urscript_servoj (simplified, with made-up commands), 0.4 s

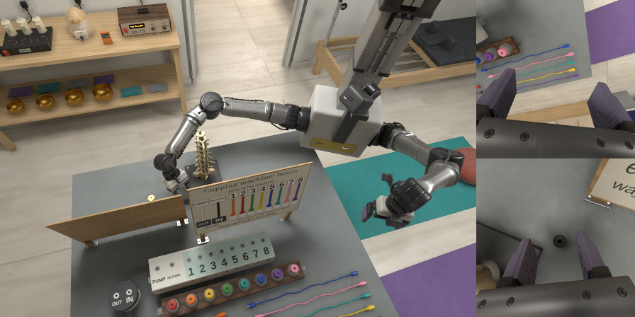R joints -37 104 21 69 -38 71 -83, 476 -627 74, 30 49 -82, 84 -54 -1, 52. L joints 128 12 -100 56 -57 109 -133, 560 80 393, 0 0 -100, 0 100 0, 94. Torso joints 336. Base. Camera 1002 -340 1258, -54 -7 -84, -20 98 5
right: servoj([-0.6528, 1.8065, 0.3678, 1.2117, -0.6653, 1.2389, -1.4471])
right: rq_move(114)
left: servoj([2.2410, 0.2092, -1.7374, 0.9852, -1.0018, 1.9104, -2.3205])
left: rq_move(0)
set_torso([0.336])
set_base([0.000, 0.000, 0.0000])

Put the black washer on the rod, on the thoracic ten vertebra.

right: servoj([-0.6764, 1.8057, 0.3684, 1.2107, -0.6552, 1.2197, -1.4631])
